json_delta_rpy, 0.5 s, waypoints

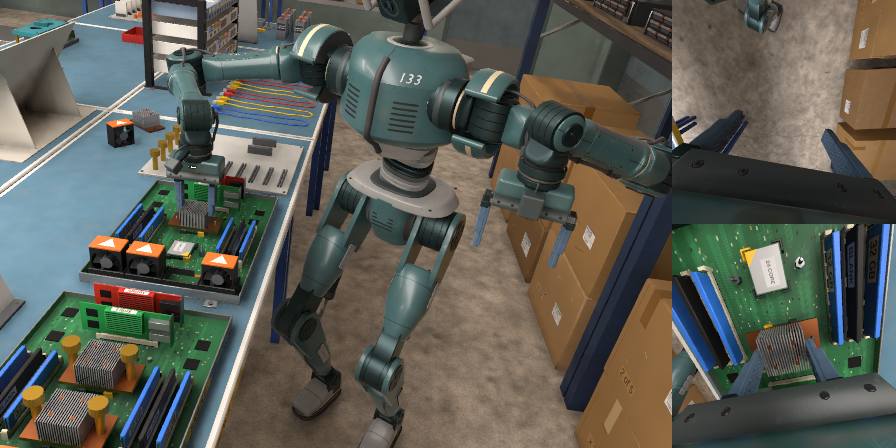R 426 -239 55, 0 0 -100, 50 -87 0, 56. L 351 408 218, 0 0 -100, -26 97 0, 110. Base. Camera 1182 567 679, -74 -44 -50, -57 81 12

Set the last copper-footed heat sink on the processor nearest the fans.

{"right": {"position": {"x": 0.0, "y": -0.3, "z": -3.1}, "rotation": {"roll": -0.1, "pitch": -0.4, "yaw": 0.0}, "grip": 0.61}, "left": {"position": {"x": 0.3, "y": -0.3, "z": 0.0}}}
